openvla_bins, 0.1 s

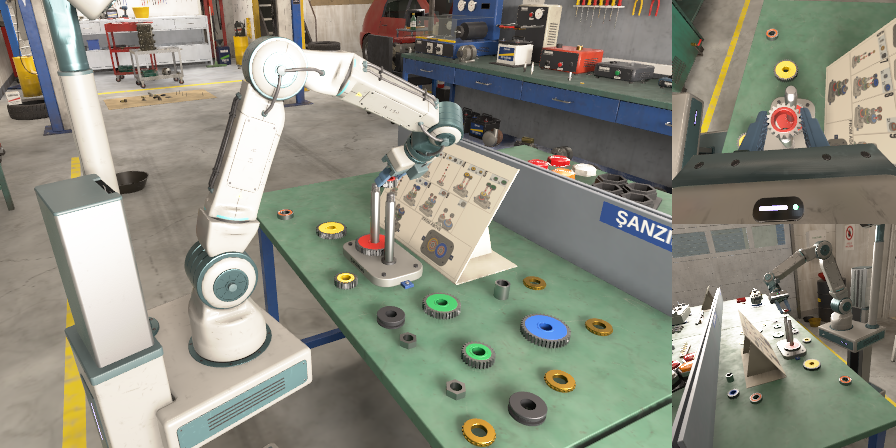R 122 -106 1157, -41 40 82, 80 -28 53, 41. Base. Camera 644, -2 -90 -43

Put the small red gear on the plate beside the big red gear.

128 129 127 127 129 129 70 128 128 128
